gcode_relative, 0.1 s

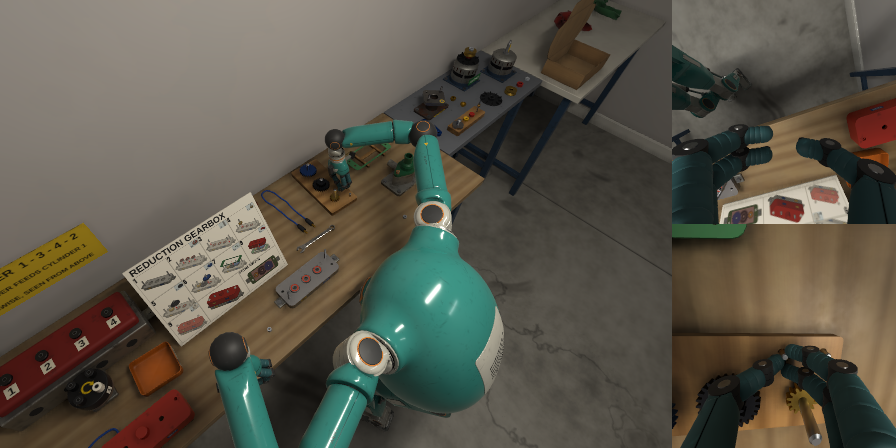R 486 -397 36, -12 -2 -99, -96 27 11, 0, tips 0 -8 145, 12 9 147, -12 4 145. L 297 397 198, -1 0 -100, 62 78 -1, 22, tips 0 20 129, 12 -19 130, -12 -19 130. Base. Camera 10 514 1195, 28 -52 -81, -87 -50 2

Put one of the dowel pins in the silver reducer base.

T1 G91 G1 X-0.3 Y-0.3 Z2.1
T2 G91 G1 X0.0 Y0.0 Z0.0 A0.0 B0.0 C0.0 S22.2
